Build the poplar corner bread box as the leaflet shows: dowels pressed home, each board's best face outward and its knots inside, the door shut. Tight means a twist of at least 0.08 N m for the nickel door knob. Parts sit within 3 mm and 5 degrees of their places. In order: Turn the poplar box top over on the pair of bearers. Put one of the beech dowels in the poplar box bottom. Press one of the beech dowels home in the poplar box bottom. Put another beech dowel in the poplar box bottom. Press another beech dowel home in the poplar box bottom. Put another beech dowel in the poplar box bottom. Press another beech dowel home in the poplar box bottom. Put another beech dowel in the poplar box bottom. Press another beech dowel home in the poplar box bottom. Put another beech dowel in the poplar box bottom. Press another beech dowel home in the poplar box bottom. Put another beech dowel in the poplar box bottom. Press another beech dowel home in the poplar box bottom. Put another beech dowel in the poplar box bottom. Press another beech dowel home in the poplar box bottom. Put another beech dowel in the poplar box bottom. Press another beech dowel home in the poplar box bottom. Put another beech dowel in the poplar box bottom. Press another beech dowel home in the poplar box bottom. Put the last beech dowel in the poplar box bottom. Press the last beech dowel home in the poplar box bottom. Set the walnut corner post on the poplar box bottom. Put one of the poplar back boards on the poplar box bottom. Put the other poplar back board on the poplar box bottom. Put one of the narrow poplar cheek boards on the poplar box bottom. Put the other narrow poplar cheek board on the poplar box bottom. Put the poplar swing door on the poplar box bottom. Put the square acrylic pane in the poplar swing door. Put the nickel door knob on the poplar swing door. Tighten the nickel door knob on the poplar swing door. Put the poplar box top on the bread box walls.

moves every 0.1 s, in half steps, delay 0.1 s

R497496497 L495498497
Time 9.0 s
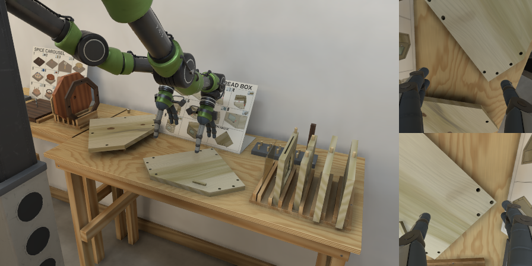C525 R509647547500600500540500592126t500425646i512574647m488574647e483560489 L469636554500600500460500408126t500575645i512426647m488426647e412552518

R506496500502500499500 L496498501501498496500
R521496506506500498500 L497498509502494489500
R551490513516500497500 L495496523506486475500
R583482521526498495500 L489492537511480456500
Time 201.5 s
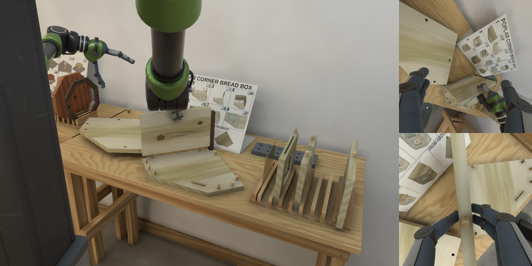C525 R480621549525596508534498406013t500485645i512516646m488516646e483561441 L421585570554578531579440513126t500575645i512426647m488426647e380559463

R499516498
R499520496
R501522496
R501516496
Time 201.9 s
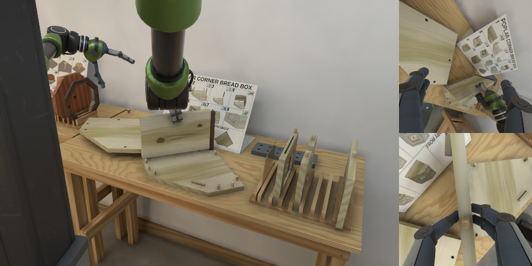C525 R480624549525596508534498406013t500485645i512516646m488516646e483561442 L421585570554578531579440513126t500575645i512426647m488426647e380559463

R501510497
R501502497
hold
hold
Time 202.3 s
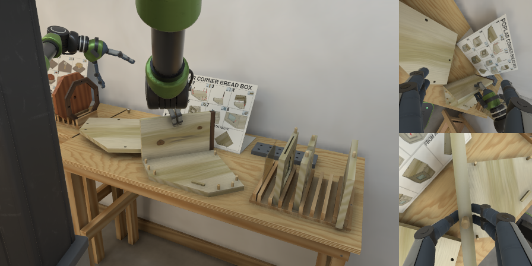C525 R480626549525596508534499406013t500485645i512516646m488516646e483560442 L421585570554578531579440513126t500575645i512426647m488426647e380559463

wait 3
R501500496t500507498i500493498m500493498
Rt500499500i500499500m500499500
Rt500499500i500502500m500502500
Rt500498500i500503500m500503500
Rt500497500i500504500m500504500
Rt500492500i500508500m500508500
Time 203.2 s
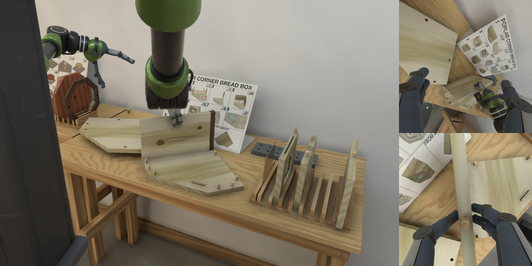C525 R480626549525596508534498406018t500482645i512518647m488518647e483560442 L421585569554578531579440513126t500575645i512426647m488426647e380559463

Rt500492500
R503498497
hold
hold
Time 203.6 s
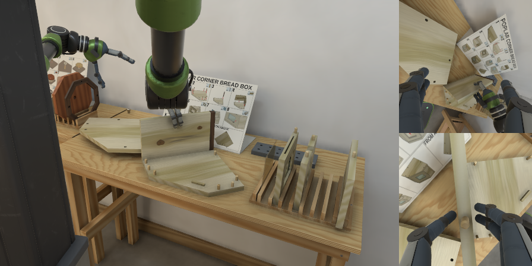C525 R480626549525596508534498406033t500474645i512525647m488525647e483560442 L421585570554578531579440513126t500575645i512426647m488426647e380559463

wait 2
R501486497 L508498491502500499500
R501466497 L516498480506500500500
R504444494500496500500 L534500457515500499500
R512426492497492499500 L554500429523500499500
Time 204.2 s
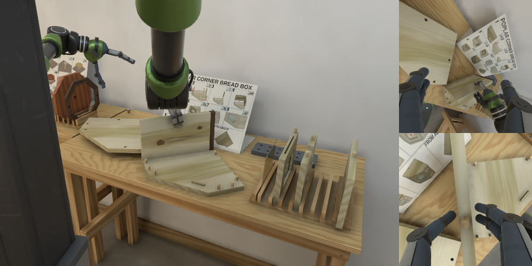C525 R480625549525596508534498406034t500474645i512525647m488525647e483561442 L421585569554578531579440512126t500575645i512426647m488426647e380560462

R529420486494482496500 L573502404529500499500
R554422478489468493500 L588500386535500497500
R582434468483452487500 L595500380537500498500
R610450457478434480500 L598500376539500497500
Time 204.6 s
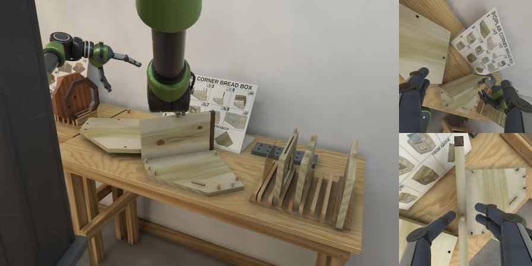C525 R483613547527596507542495409034t500474645i512525647m488525647e485562441 L431585557555572542579438504126t500575645i512426647m488426647e384571447

R628466448475420475500 L597500374537500498500
R637480443473410469500 L596502373537498498500
R638490441474406467500 L594500373537498498500
R635498438475404464500 L594500373537498498500
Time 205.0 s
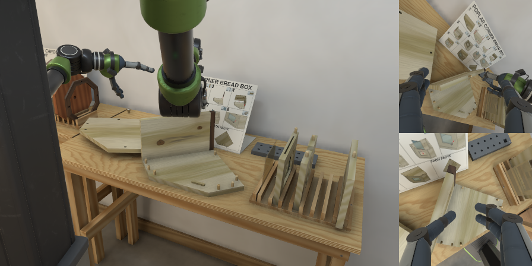C525 R502607540536593507571478433034t500474645i512525647m488525647e492564438 L446585538555562556578438491126t500575645i512426647m488426647e387581425

R633504436476404461500 L592498372538500500500
R633506436478404461500 L590500373536500501500
R632510434478404461500 L586500378534500501500
R632510434476402461500 L577500392530500501500
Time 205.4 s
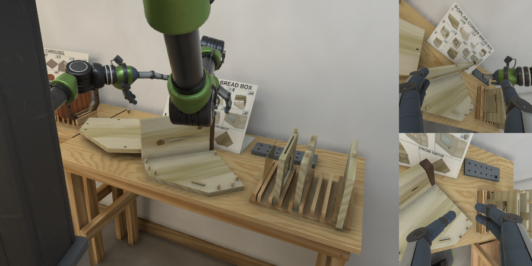C525 R524607531548586518587456479034t500474645i512525647m488525647e499568433 L461585519554549568578441480126t500575645i512426647m488426647e385584405

R630510435476402461500 L563500411523500501500
R630510435476402461500 L545500434517500501500
R629508433475404464500 L528498457
R629508431473404465500 L513498477506500500500
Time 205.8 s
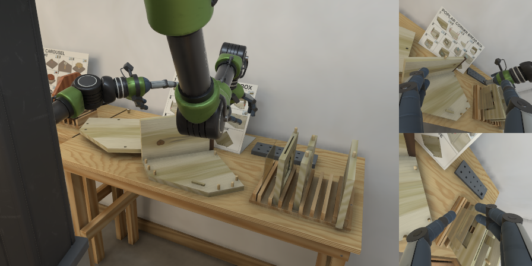C525 R545609521551579535573439530034t500474645i512525647m488525647e505571426 L472585504554540575579445472126t500575645i512426647m488426647e380584396

R628504429470404468500
R628504428468404468500
R627500426465404472500
R626498424463404472500
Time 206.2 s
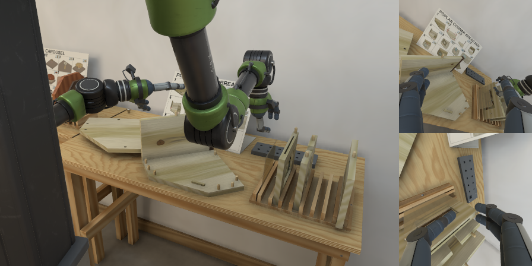C525 R565610511543576548536436568034t500474645i512525647m488525647e510573419 L473585501554538576579446471126t500575645i512426647m488426647e379584394

R626496424459404474500 L499498498
R626494422458404474500
R624494422456406475500
R621494421454406475500
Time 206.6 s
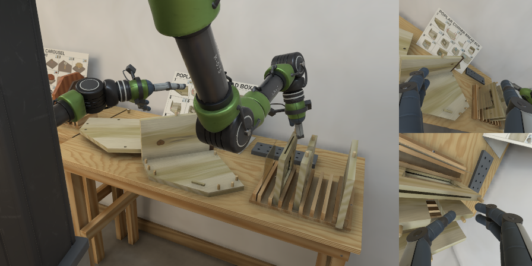C525 R585610499528581551486451586034t500474645i512525647m488525647e518573417 L474585501554538576579446471126t500575645i512426647m488426647e379584395

R621500421454406477500
R621506421454406477500
R616516425457410479500
R605522431459418480500
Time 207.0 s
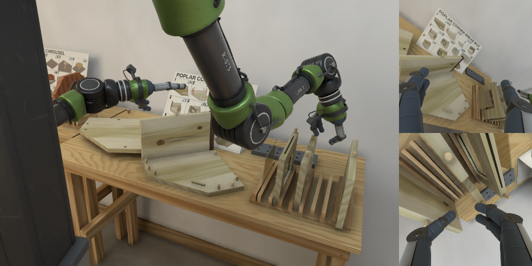C525 R604610487514590541439475575034t500474645i512525647m488525647e526570416 L474585501554538576579446471126t500575645i512426647m488426647e379584395

R585522444467432484500
R560518459477450487500
R537514473484468491500
Rt500490503
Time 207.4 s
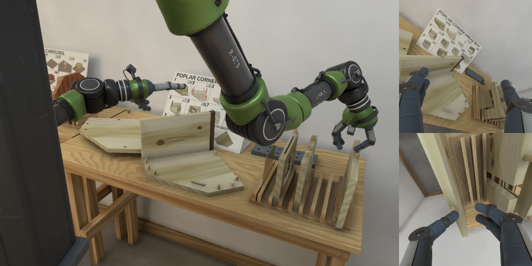C525 R619614478508596528413493548026t500482643i512525647m488525647e533567415 L474585501554537576579446471126t500575645i512426647m488426647e379584395

Rt500495501
hold
Rt500500499
Rt500501500
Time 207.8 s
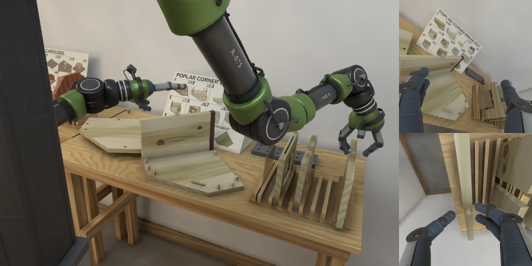C525 R622615475508597524409497542035t500473646i512525647m488525647e534566415 L474585501554538576579446471126t500575645i512426647m488426647e379584395

hold
hold
hold
hold
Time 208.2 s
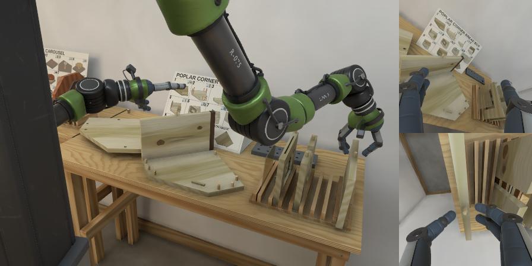C525 R622615476509597524409498542034t500474645i512525647m488525647e534566415 L474585501554538576579446471126t500575645i512426647m488426647e379584394

hold
hold
R493496498
hold
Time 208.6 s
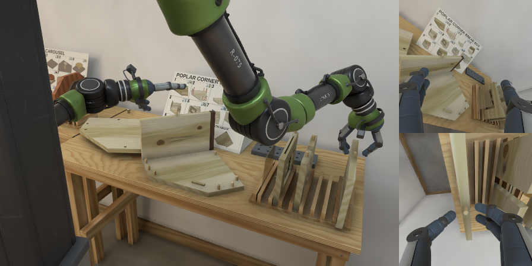C525 R622615476509597524409497542034t500474646i512525647m488525647e534566415 L474585501554538576579446471126t500575645i512426647m488426647e379584395

hold
hold
R497498499
hold
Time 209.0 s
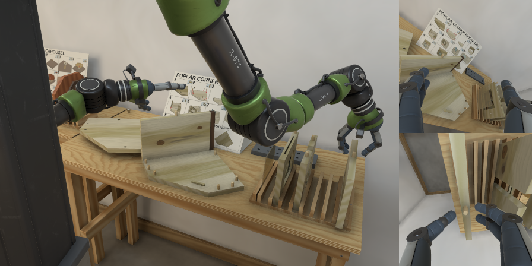C525 R621615476509597524409497542034t500474646i512525647m488525647e534567415 L474585501554538576579446471126t500575645i512426647m488426647e379584395

hold
hold
hold
hold
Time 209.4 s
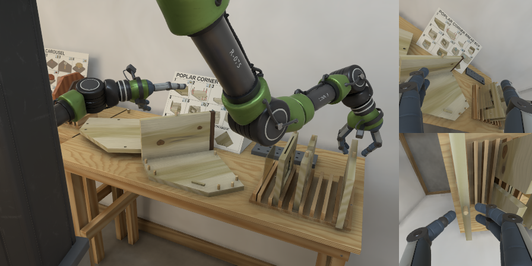C525 R621615476509597524409497542034t500474646i512525647m488525647e534567415 L474585501554538576579446471126t500575645i512426647m488426647e379584395

hold
hold
hold
hold
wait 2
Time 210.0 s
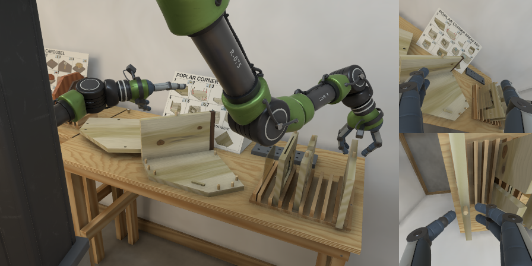C525 R621615476509597524409497542034t500474646i512525647m488525647e534567415 L474585501554538576579446471126t500575645i512426647m488426647e379584395

hold
R497502499
R498508501
R498520501500498500500
R498534501
R498546501
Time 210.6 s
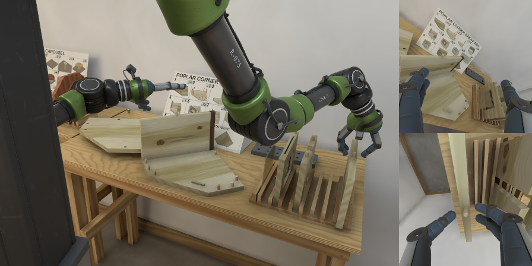C525 R622617476508597525409497542034t500474646i512525647m488525647e534566415 L474585501554538576579446471126t500575645i512426647m488426647e379584395

R497552499
R497548499
R497538499
R497522499
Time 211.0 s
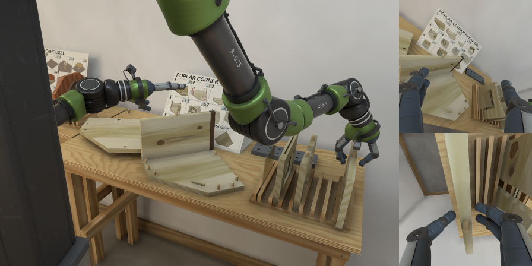C525 R622625476508597524409497541034t500474646i512525647m488525647e534566415 L474585501554538576579446471126t500575645i512426647m488426647e379584395

hold
hold
Rt500504500i500496500m500496500
Rt500505500i500495500m500495500
